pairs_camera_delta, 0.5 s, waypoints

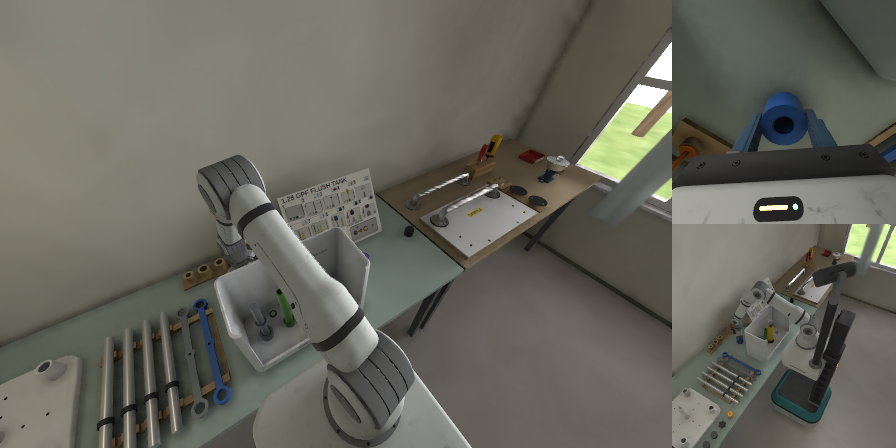R -328 213 932, 0 71 71, -21 69 -69, 55. Base. Head -32 45. Camera 848, 0 -71 -71

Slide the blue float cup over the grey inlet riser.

position x=+7 y=-128 z=-145 rotation rx=-0.2 ry=-7.9 rz=-8.0 grip=-6 | base forward=+0 left=+0 turn_left=+0.0 | head pan=+0.1 tilt=+0.0
